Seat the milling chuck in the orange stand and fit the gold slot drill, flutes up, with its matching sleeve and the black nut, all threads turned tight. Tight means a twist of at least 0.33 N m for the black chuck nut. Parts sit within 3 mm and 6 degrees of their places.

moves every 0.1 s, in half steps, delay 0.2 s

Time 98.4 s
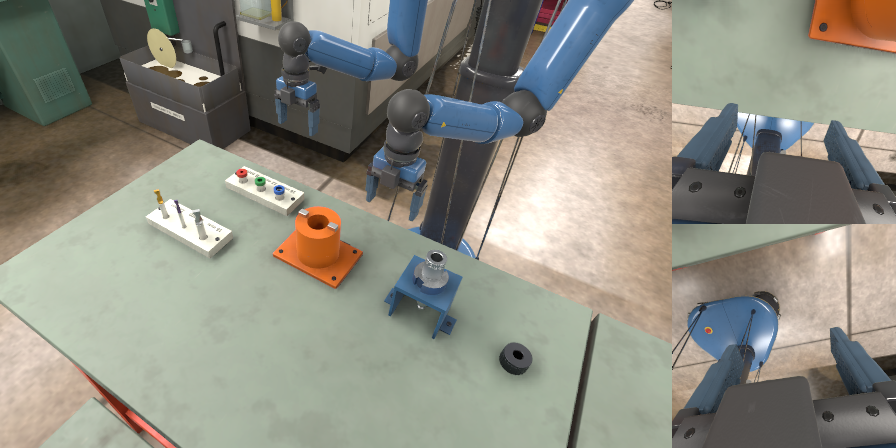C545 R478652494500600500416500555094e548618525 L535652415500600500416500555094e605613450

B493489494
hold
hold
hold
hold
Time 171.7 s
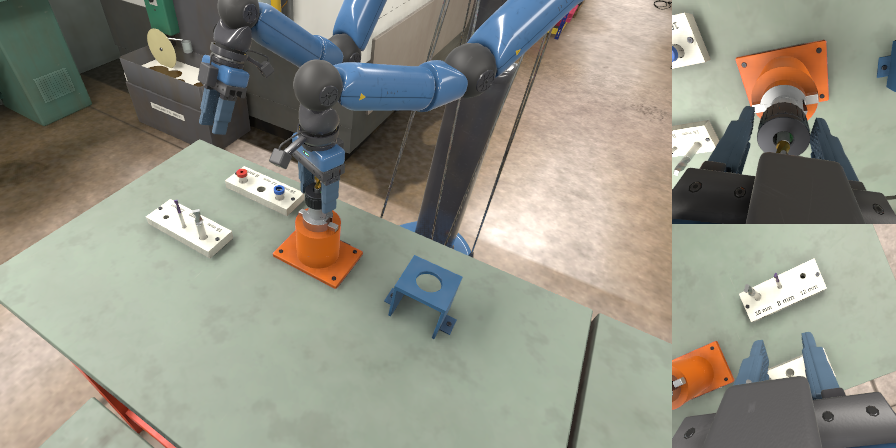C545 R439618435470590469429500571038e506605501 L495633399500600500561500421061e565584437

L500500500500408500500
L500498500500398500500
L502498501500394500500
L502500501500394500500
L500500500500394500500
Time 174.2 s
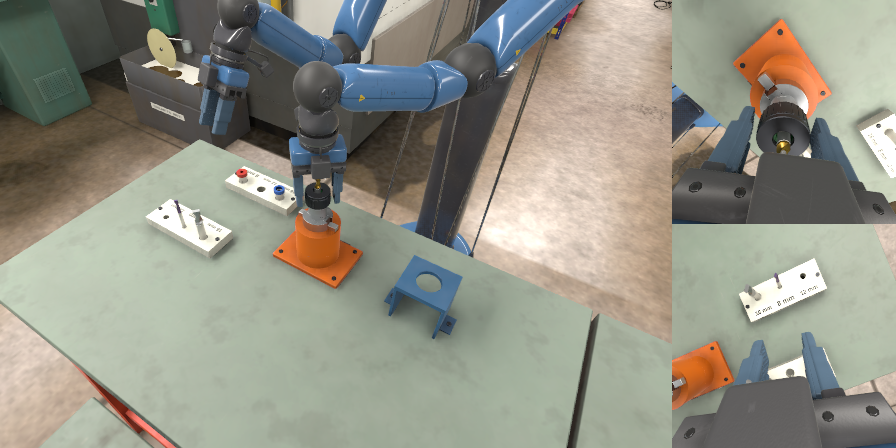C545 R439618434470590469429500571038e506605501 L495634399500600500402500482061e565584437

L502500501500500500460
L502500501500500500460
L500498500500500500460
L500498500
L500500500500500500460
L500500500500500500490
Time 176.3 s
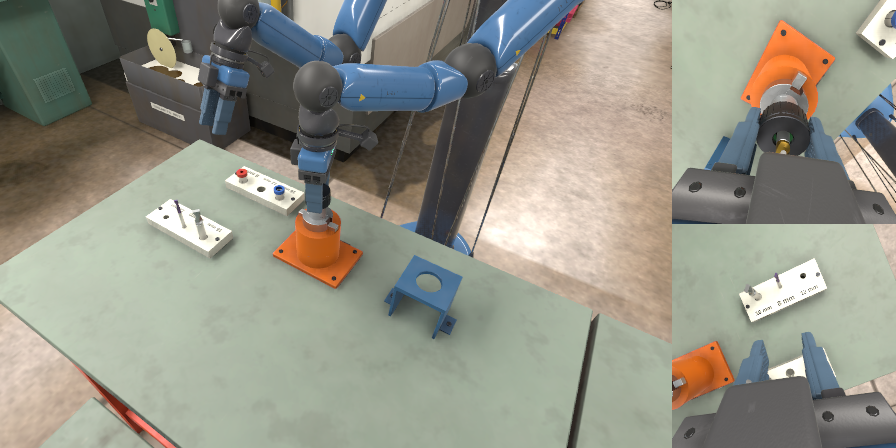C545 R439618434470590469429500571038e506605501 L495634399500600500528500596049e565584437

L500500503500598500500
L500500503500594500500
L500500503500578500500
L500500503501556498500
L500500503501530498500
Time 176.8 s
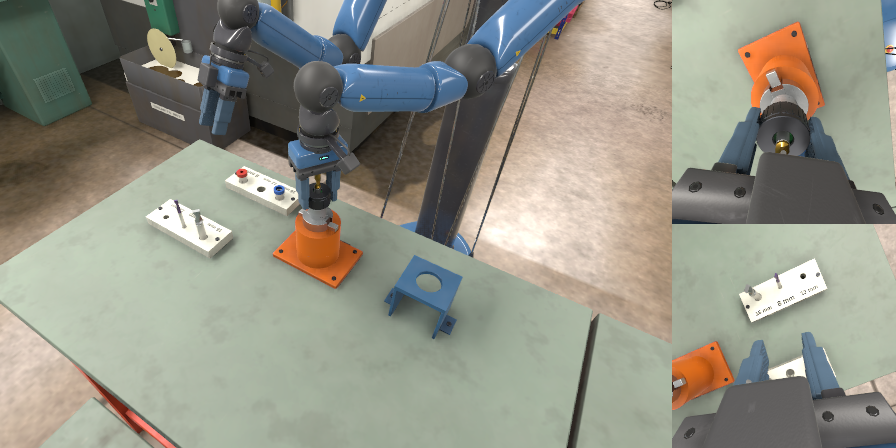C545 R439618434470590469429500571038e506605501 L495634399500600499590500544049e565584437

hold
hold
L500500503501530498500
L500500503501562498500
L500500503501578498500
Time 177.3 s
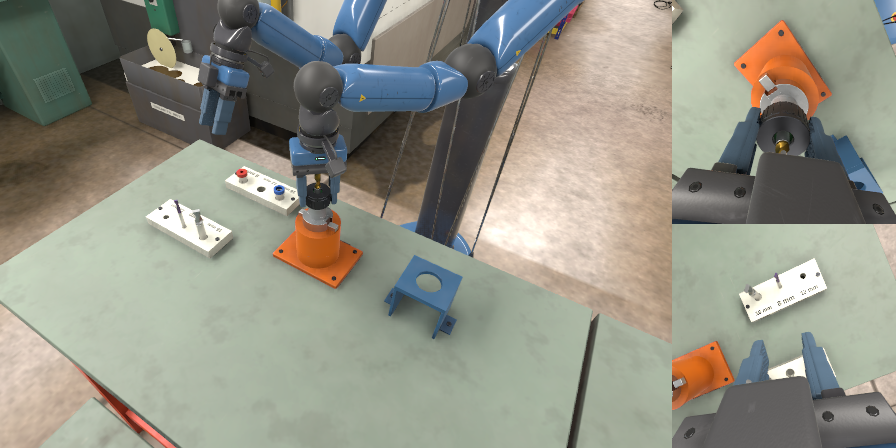C545 R439618434470590469429500571038e506605501 L495634399500600499599500515049e565584437

L500500503501584498500
L500500503501572498500
L500500503500552500500
L500500503500530500500
hold
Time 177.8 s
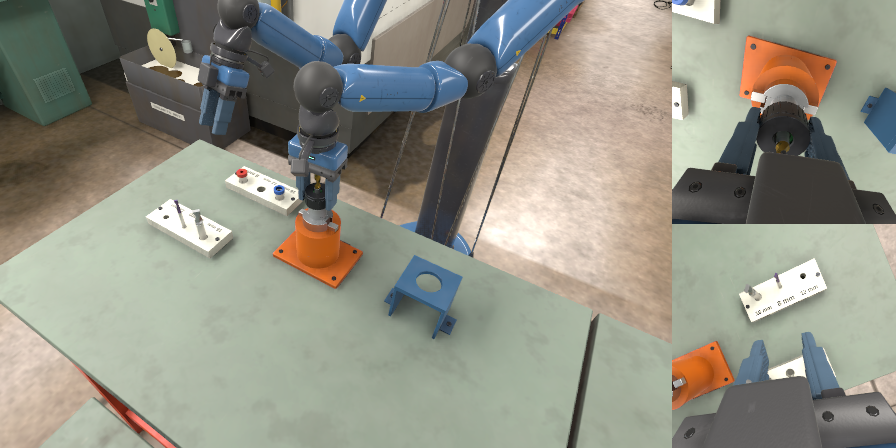C545 R439618434470590469429500571038e506605501 L495634399500600500587500450049e565584437

L500500503501510498500
hold
hold
L500500503500508500527
hold
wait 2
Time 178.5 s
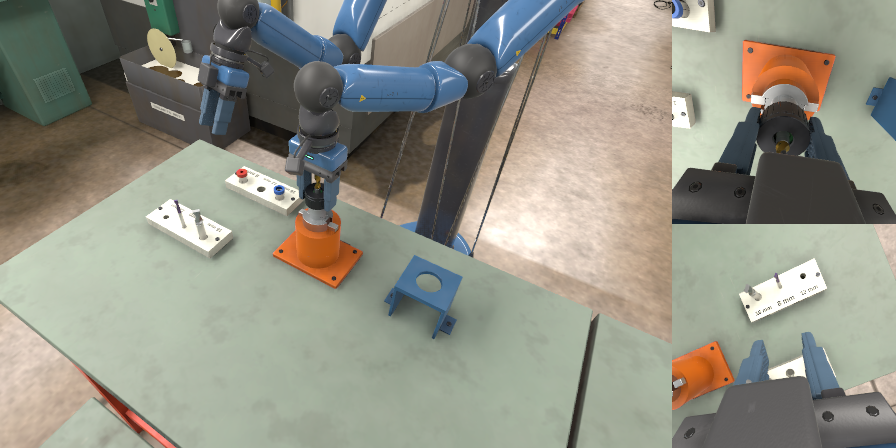C545 R439618434470590469429500571038e506605501 L495634399499600500583500445049e565584437

hold
L501498498
L503496500
L505478504
L509458512
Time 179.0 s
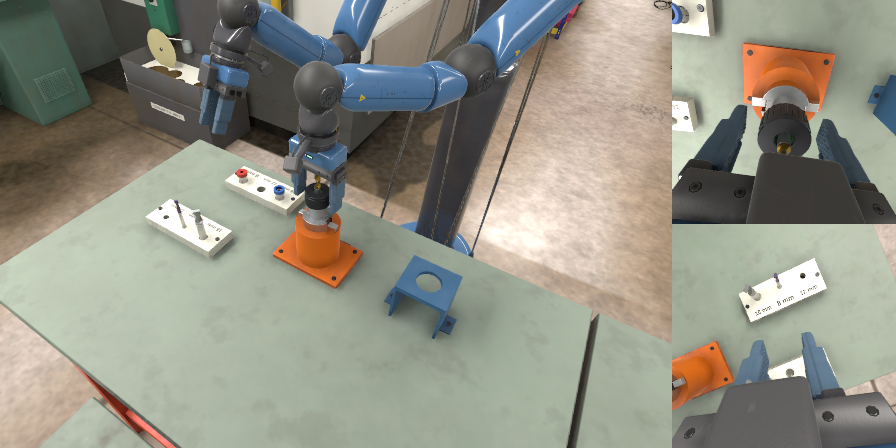C545 R439618435470590469429500571038e506605501 L495634399500600500582500442076e565584438

L516442525498500506500
L523438536493500512500
L528448545490500520500
L532462553488500529500
L532470556488500531500
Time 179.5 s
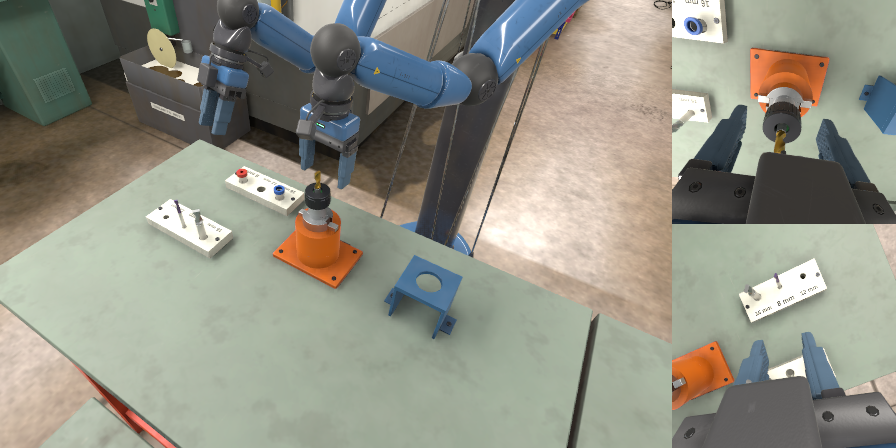C545 R439618434470590469429501571038e506605501 L499621405492600496581504442076e569590441

L532474550488500529500
L522482537491500521500
L513490523496500512500
L504496511498500506500
L500500503
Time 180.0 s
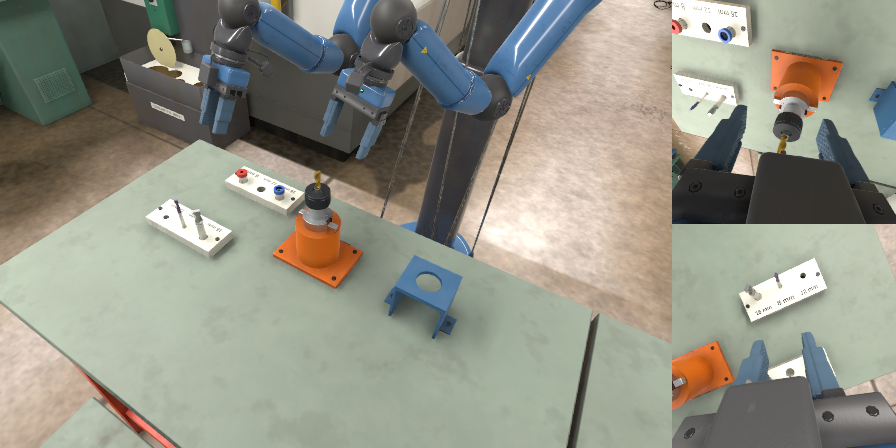C545 R439618435470590469429500571038e506605501 L507614417468594486579518441076e584605452

hold
hold
hold
hold
hold
hold
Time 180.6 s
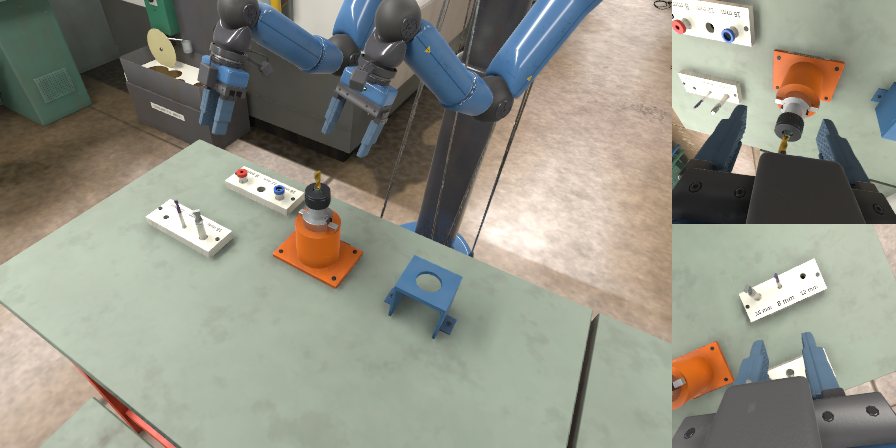C545 R439618434470590469429500571038e506605501 L507613418467593485578519441076e586606453

hold
hold
hold
hold
hold
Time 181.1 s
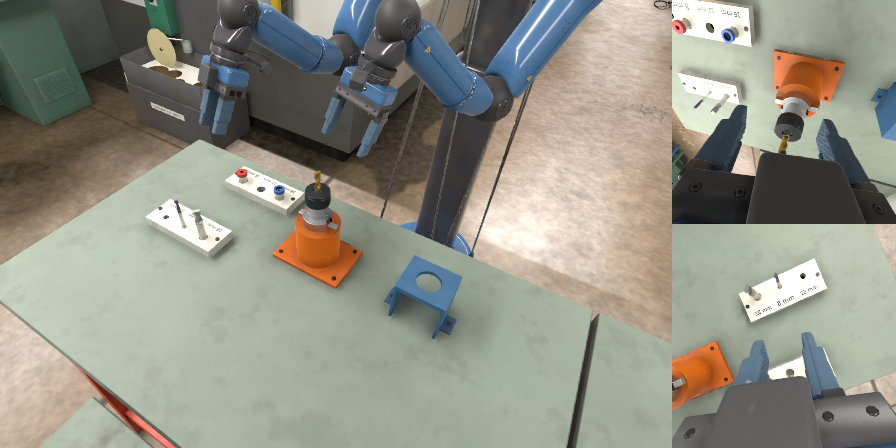C545 R439618434470590469429500571038e506605501 L507613418467593485578519441076e586606453

hold
hold
hold
hold
hold
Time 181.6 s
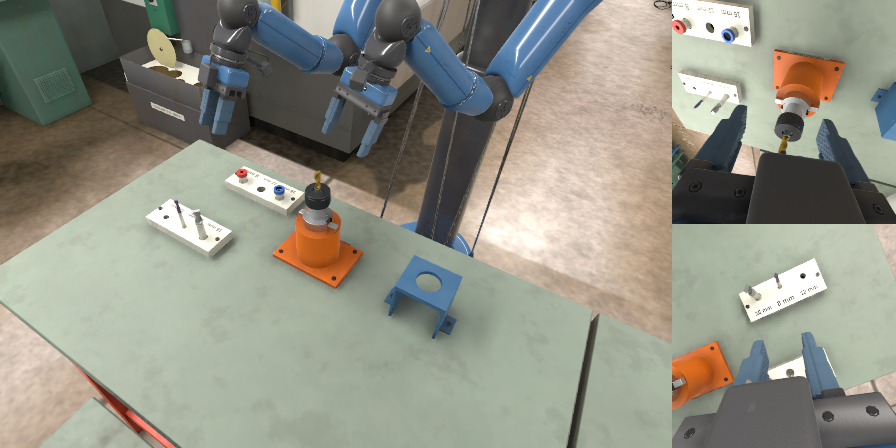C545 R439618434470590469429500571038e506605501 L507613418467593485578519441076e586606453

done
